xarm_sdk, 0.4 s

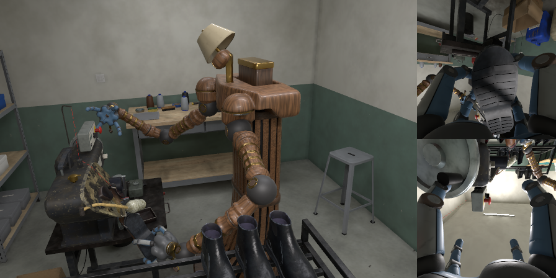R 707 -251 1280, 19 98 -1, -70 14 70, 195, tips 0 -110 179, 110 0 179, 0 110 179, -110 0 179. L 564 329 838, 41 -84 -35, 44 52 -73, 97, tips 0 78 178, 35 -9 177, -3 -38 178, -78 15 178. Base. Camera 634 1615 1823, -26 -90 -36, -96 29 -4
right.set_servo_cartesian([707.4, -250.6, 1280.0, 90.7, 45.8, 169.8])
right.set_gripper_position(850)
right.move_thumb(0.0, -110.2, 179.0)
right.move_index(110.0, 0.2, 178.9)
right.move_middle(0.0, 109.9, 178.5)
right.move_ring(-110.0, 0.2, 178.8)
left.set_servo_cartesian([563.8, 328.7, 837.6, -115.7, 35.7, -170.0])
left.set_gripper_position(420)
left.move_thumb(0.0, 77.8, 178.1)
left.move_index(35.2, -8.9, 177.1)
left.move_middle(-3.4, -38.3, 177.9)
left.move_ring(-78.0, 15.3, 178.3)
base.move(0.0, 0.0, 0.0)

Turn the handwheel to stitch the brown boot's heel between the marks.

right.set_servo_cartesian([684.7, -248.0, 1201.7, 90.2, 45.0, 169.9])
right.move_thumb(0.0, -108.6, 179.7)
left.set_servo_cartesian([562.1, 328.4, 838.2, -116.2, 37.5, -171.2])
left.set_gripper_position(355)
left.move_thumb(1.0, 42.8, 173.1)
left.move_index(0.8, 20.2, 154.3)
left.move_middle(-8.6, 3.7, 153.9)
left.move_ring(-34.4, -23.9, 168.5)
base.move(0.0, 0.1, 0.0)
